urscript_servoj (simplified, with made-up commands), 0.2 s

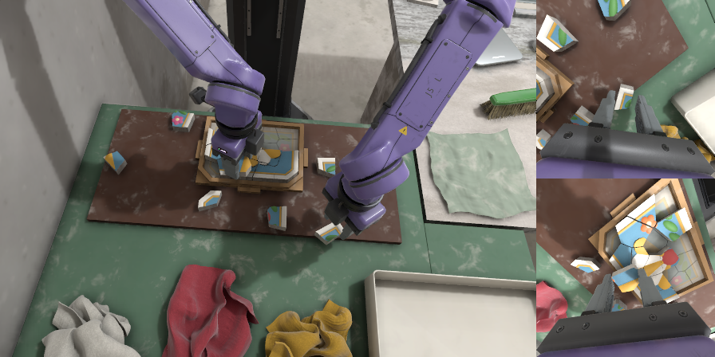R joints 111 3 42 88 -44 -56 13, 489 -19 79, 0 0 -100, -91 41 0, 43. L joints 105 16 36 69 -35 -62 -4, 595 183 64, 0 0 -100, 79 61 -1, 37. Torso joints 731. Camera 859 32 704, -48 1 -88, -6 100 5
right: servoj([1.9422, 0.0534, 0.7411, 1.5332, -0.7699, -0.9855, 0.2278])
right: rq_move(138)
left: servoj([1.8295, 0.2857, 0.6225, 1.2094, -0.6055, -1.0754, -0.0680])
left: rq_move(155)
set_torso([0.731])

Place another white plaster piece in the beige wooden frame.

right: servoj([2.1125, -0.0429, 0.6098, 1.7380, -0.6823, -0.7700, 0.8456])
right: rq_move(162)
left: servoj([1.8290, 0.2855, 0.6217, 1.2105, -0.6075, -1.0725, -0.0679])
